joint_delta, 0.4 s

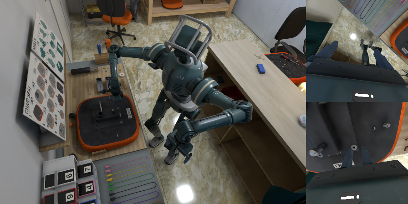R joints 76 57 -87 116 79 -85 84, 402 -230 123, 0 0 -100, -43 -90 0, 26. L joints -29 130 36 89 124 -91 21, 449 367 385, 0 0 -100, 0 -100 0, 110. Torso joints 448. Base. Camera 850 553 1277, -45 -43 -78, -75 66 7

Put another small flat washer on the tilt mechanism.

R474679518549516529432508 B500500500
